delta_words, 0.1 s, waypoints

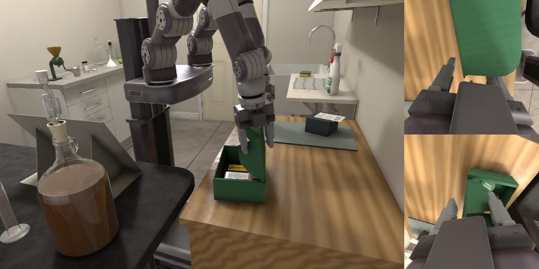R 136 326 661, 13 99 7, -98 14 -13, 63. L 182 331 873, -7 94 -33, -85 12 52, 63. Base. Camera 519, -2 40 92, 100 5 0

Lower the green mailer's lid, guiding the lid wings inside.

R left 33 down 22 away 6 tipaway 0 L left 33 down 20 away 6 tipleft 1 B500500500
